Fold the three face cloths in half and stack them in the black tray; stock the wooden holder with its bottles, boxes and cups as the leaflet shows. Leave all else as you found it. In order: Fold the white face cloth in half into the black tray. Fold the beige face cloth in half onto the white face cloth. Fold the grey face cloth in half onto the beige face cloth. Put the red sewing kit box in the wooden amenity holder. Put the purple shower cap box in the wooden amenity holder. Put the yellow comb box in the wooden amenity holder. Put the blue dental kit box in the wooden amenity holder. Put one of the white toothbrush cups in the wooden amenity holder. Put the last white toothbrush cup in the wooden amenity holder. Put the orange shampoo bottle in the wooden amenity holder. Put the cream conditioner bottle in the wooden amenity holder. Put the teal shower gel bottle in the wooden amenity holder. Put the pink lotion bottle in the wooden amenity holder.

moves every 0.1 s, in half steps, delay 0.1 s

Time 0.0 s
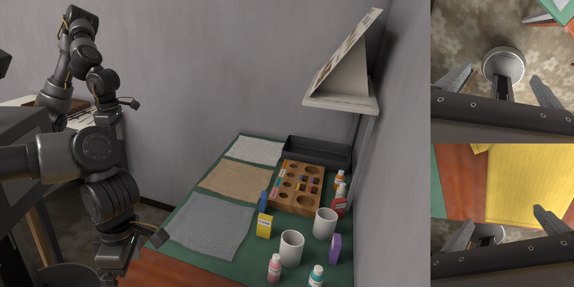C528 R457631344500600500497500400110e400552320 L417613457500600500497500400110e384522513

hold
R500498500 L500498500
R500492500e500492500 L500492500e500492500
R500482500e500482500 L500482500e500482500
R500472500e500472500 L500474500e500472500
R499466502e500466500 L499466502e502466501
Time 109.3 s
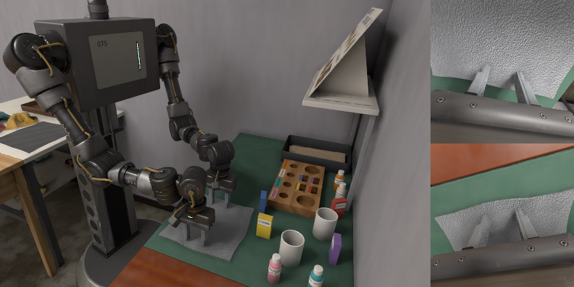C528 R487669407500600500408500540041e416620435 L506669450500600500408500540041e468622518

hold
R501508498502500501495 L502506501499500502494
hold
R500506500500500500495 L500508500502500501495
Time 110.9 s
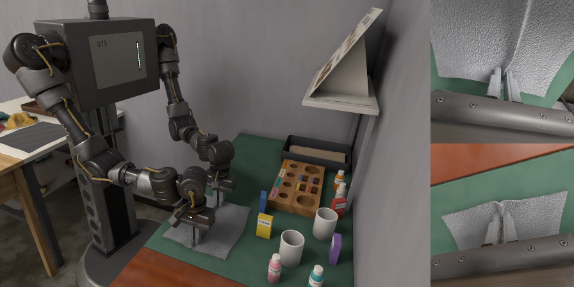C528 R487669407500600500408500540006e416620435 L506669451500600500408500540007e468622518

L504506501
hold
R500508500500500500490
L503508500
hold
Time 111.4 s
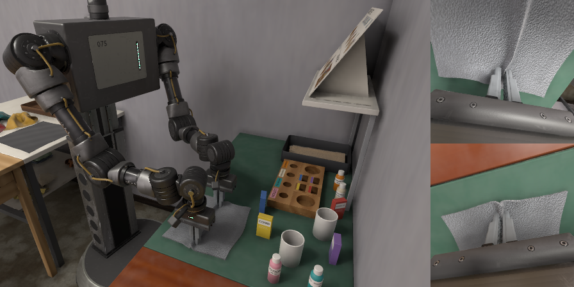C528 R487669407501600500408501540004e416620435 L506669450500600500408500540006e468622518

hold
L504506501
hold
hold
hold
hold
L503508500
hold
hold
hold
L504506501
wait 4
L503508500
hold
hold
hold
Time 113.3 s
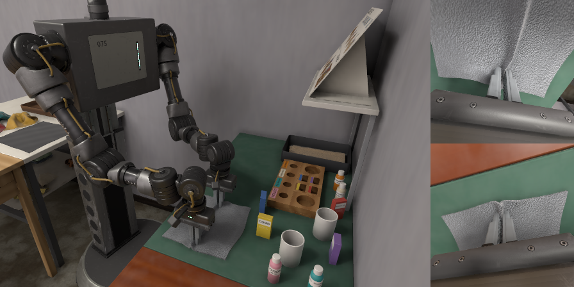C528 R487669407501600500408501540004e416620435 L506669451500600500408500540006e468622518

L503506500
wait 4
R500506500 L504508501
hold
R500508500
L503506500
hold
hold
R500508500
L504508501
hold
hold
L503506500
hold
hold
L504508501
hold
hold
L503506500
hold
L504508501
hold
hold
hold
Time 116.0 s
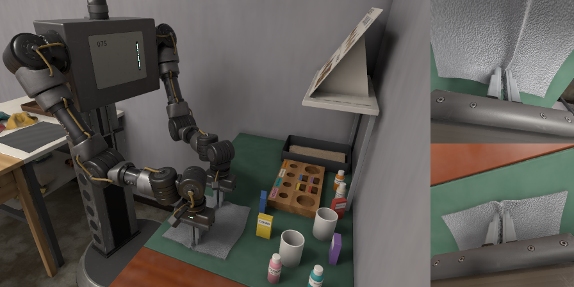C528 R487669407501600500408501540004e416620435 L506669451500600500408500540006e468622518

L503506500
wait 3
L504506501500500497500
R501504498496500495500 L506502499496500492500
R501500498492500490500 L506498499492500487500
R501490498490500486500 L506490499491500484490
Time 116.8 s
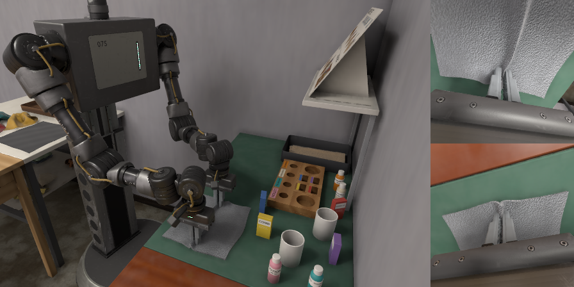C528 R487669407505600497409506540004e414621436 L506668450506600496409507540005e468623520

R500480500491500484500 L502480501490500483500
R499472502491500484500 L502472501490500483500
R499468502490500486500 L499468502490500483500
R499468502490500486500 L500468500490500483500
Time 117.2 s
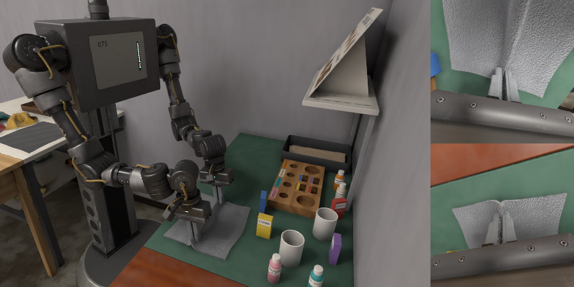C528 R487663407515598490410518539004e409624437 L506662451518598489410520539004e470625527

R500468500490500486500 L501470498490500483500
R501470498491500484500 L501470498490500483500
R504470498490500483500 L501468498490500483500
R503468500490500483500 L501468498489500485500
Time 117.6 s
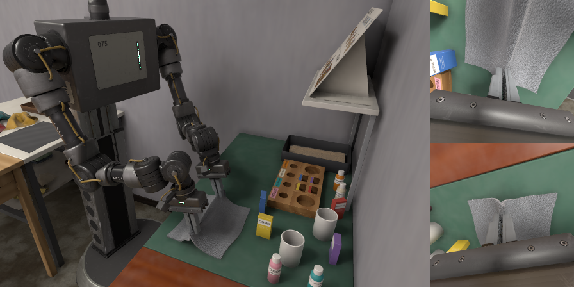C528 R487657406525596485412529538004e404626438 L507657450528595483413532537004e475626532

R502468501490498486500 L503468500489500485500
R503468500491500484500 L504466498490500483500
R504466498491500484500 L504466498490500483500
R504466498491500484500 L504466498489502485500
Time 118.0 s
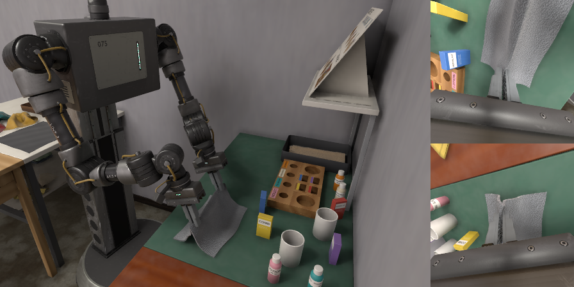C528 R488649406536591478416542535004e399628436 L507649450540589476418546534004e483624537

R504466498491500484500 L503466500489502485500
R503466500490500486500 L503466500490500486500
R503468500492500490500 L503468500494500488500
R504468498492500490500 L504468498495500489500
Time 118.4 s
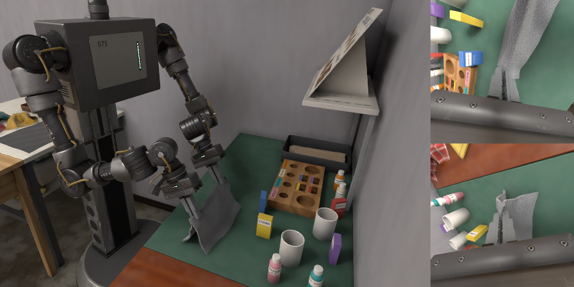C528 R488643406543586473420550533004e396628432 L508643450547583471422555531004e492620540

R504468498494500488500 L502468497494500488500
R504468498494500488500 L504468498492500490500
R504470498495500489500 L504470498492500490500
R503480500 L503480500
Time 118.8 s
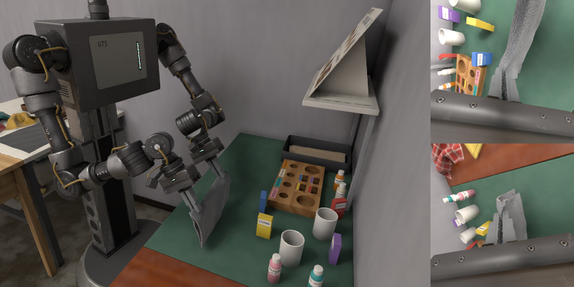C528 R489636406550581469424558530004e395628429 L508636449554577466427563528004e499615540

hold
hold
R500500500498500499500
hold
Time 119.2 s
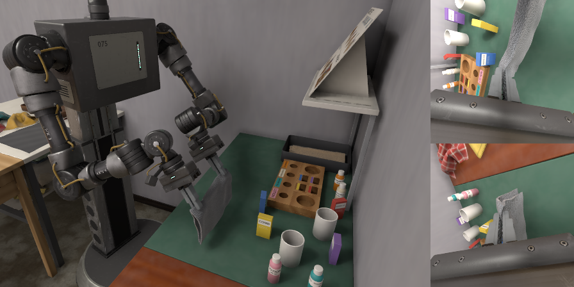C528 R490636406550581469424558530004e394628428 L509636449554577466427563528004e500614539

hold
R500500500
hold
hold
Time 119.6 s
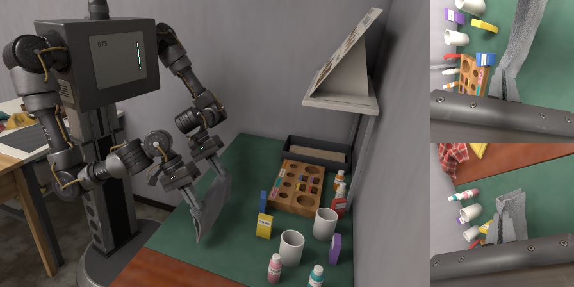C528 R490636406550581469424558530004e394627428 L509636449554577466427563528004e500614539

hold
hold
L500500500
hold
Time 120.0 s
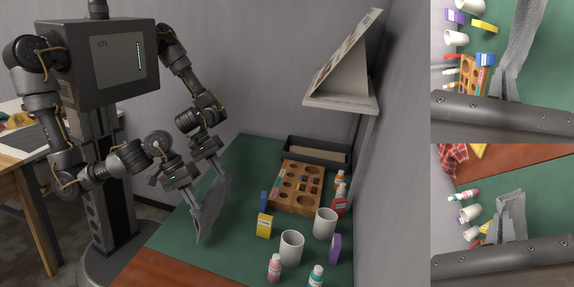C528 R490636406550581469424558530004e394627428 L509636449554577466427563528004e500614539

hold
hold
hold
hold
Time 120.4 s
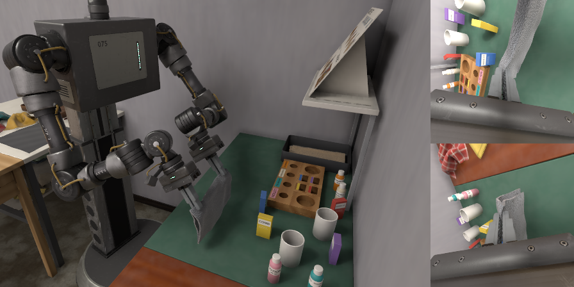C528 R490636406550581469424558530004e394627428 L509636449554577466427563528004e500614539

hold
hold
hold
hold
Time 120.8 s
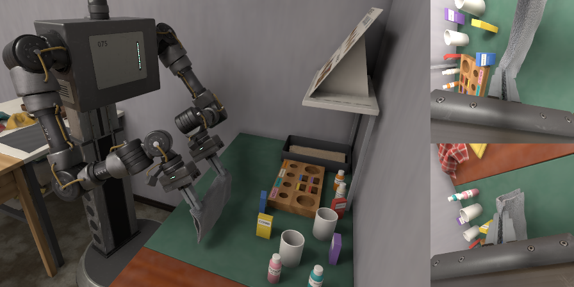C528 R490636406550581469424558530004e394627428 L509636449554577466427563528004e500614539

hold
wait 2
B500500501
B500500507
B500500519
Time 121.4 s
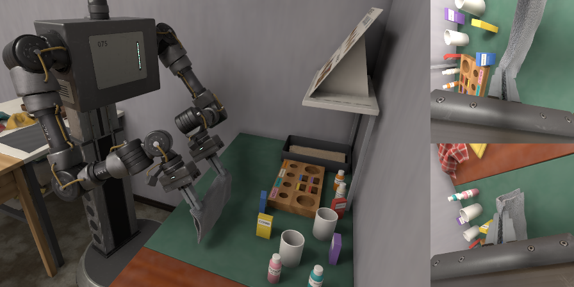C528 R490636406550581469424558529004e395627428 L509636450554577467427563528004e500614540

B500500533
R502498504 L502500504498500499500 B500500545
B500500555
B500500563
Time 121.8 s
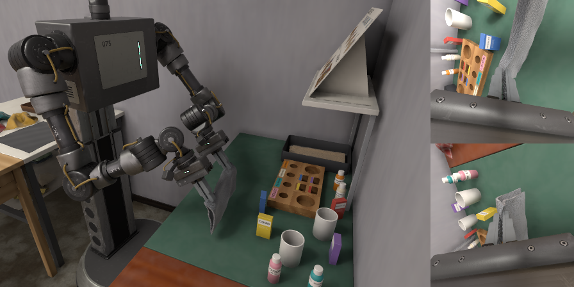C528 R503636420554581476421558520004e406627429 L516636465558577474424563518004e496614554

R502500501500498500500 B500500570
L500498503 B500500574
B500500576
L500500503500498500500 B500500576
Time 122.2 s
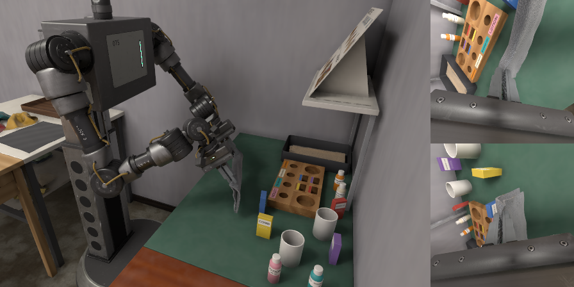C528 R522636446558581489419558502004e425628434 L524636494562577487422563501004e485614576

B500500574
B500500568
B500500562
B500500552
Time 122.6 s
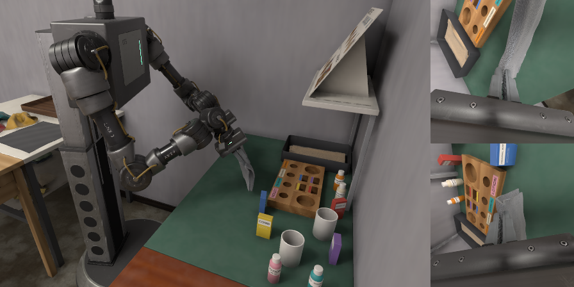C528 R534636477559581502420558483004e441627442 L526636524564577502424563483004e471614593

L500498497 B500500543
R500500497 B500500531
L500500497 B500500518
R498500496 L500500497 B503500507
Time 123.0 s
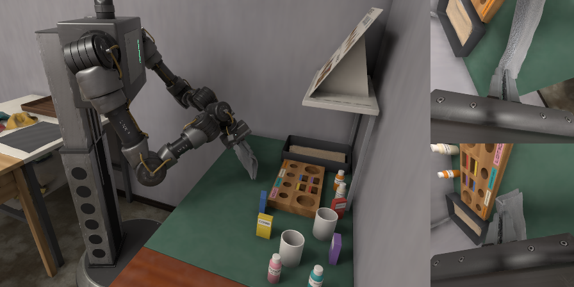C528 R537636489558581507422558477004e448628448 L525636535563577507426563477004e463614600

R498498496 L501500496500500500500 B514500504
B529500507
B543500511
B549501514
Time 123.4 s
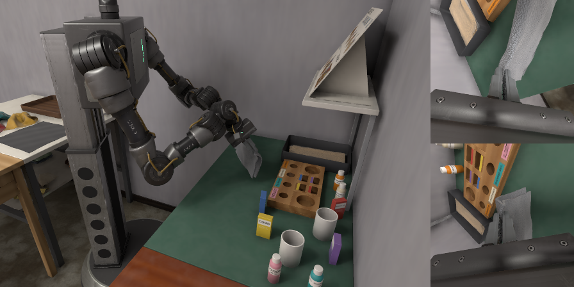C528 R550635492558581508423559475004e459628449 L538635538563577508426563476004e473614602

B547501514
B538500510
R491494499 B524500505
hold
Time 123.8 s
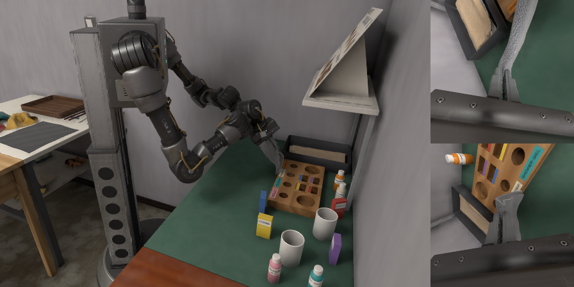C528 R566636498558581510423558473004e478628453 L552636543562577510427563474004e486614605

hold
L494496501
hold
hold
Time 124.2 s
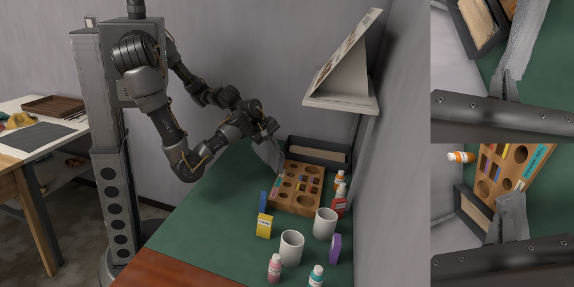C528 R565636498558581510423558473004e478628453 L551636543563577510427563474004e486614606

hold
hold
hold
hold
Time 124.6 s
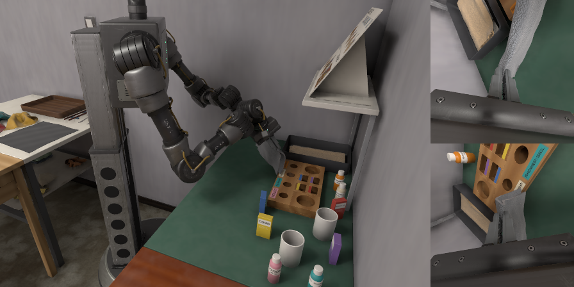C528 R565636497558581510423558473004e478628453 L551636543563577510427563474004e486614606

hold
hold
hold
R499498502
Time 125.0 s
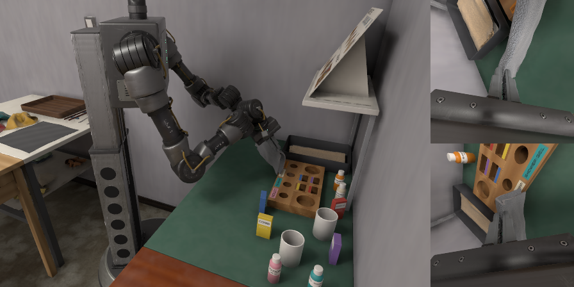C528 R565636497558581510423558473004e478628453 L551636543563577510427563474004e486614606

R504496508496494499500 L493496503491494499500
R512494514490488498500 L489494505483490500500
R515492518487484498500 L487492508480490501500
R513492519487484498500 L488492506480488501500
